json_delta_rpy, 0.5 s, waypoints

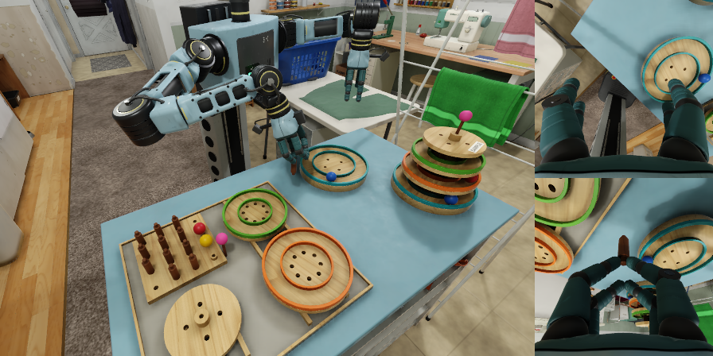R 437 -228 155, 37 16 -91, -39 92 0, 5, tips 19 -11 131, 19 10 131, -19 7 129, -19 -6 129. L 425 136 223, 0 0 -100, 41 -91 0, 112, tips 19 66 131, 19 -66 131, -19 -66 131, -19 66 131. Base. Camera 728 -740 555, -48 61 -63, 80 60 -3

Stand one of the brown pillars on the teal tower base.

{"right": {"position": {"x": 17.4, "y": 126.1, "z": -20.0}, "rotation": {"roll": 0.3, "pitch": -0.3, "yaw": 16.2}, "grip": 0.00, "thumb": {"thumb_x": 0.0, "thumb_y": 2.0, "thumb_z": -1.0}, "index": {"index_x": 0.0, "index_y": -2.7, "index_z": -0.8}, "middle": {"middle_x": 0.0, "middle_y": 1.7, "middle_z": 0.4}, "ring": {"ring_x": 0.0, "ring_y": -1.1, "ring_z": 0.0}}, "left": {"position": {"x": -0.1, "y": 0.7, "z": -0.1}, "rotation": {"roll": 0.0, "pitch": 0.1, "yaw": -0.3}}, "base": {"forward": -0.3, "left": 0.2, "turn_left": 0.0}}
